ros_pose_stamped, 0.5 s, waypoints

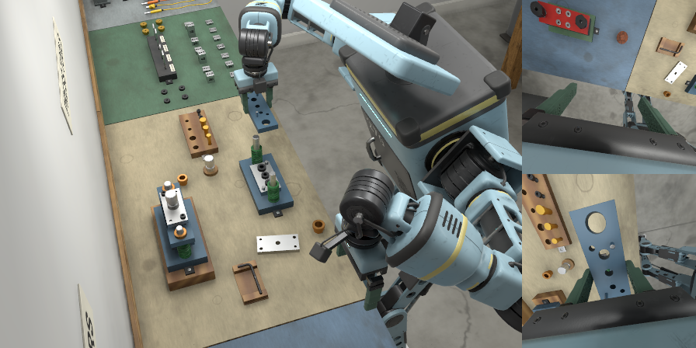R 351 -299 1057, 0 -1 -100, -100 -2 0, 58. L 376 398 1205, 0 0 -100, 0 -100 0, 110. Base. Camera 679 897 2060, -18 -67 -72, -95 30 -4
right_pose: {position: {x: 0.3507, y: -0.2990, z: 1.0567}, orientation: {x: 0.713, y: -0.702, z: 0.002, w: 0.002}}
right_gripper: {position: 0.0579}
left_pose: {position: {x: 0.3765, y: 0.3976, z: 1.2046}, orientation: {x: 1.000, y: 0.000, z: -0.001, w: 0.001}}
left_gripper: {position: 0.1100}
base: {forward: 0.0000, left: 0.0000, turn_left: 0.000}

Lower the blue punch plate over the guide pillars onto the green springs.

right_pose: {position: {x: 0.3774, y: -0.1678, z: 1.0548}, orientation: {x: 0.720, y: -0.694, z: -0.001, w: 0.000}}
right_gripper: {position: 0.0478}
left_pose: {position: {x: 0.3765, y: 0.3972, z: 1.2037}, orientation: {x: 1.000, y: 0.000, z: -0.001, w: 0.001}}
base: {forward: 0.0000, left: -0.0001, turn_left: 0.000}
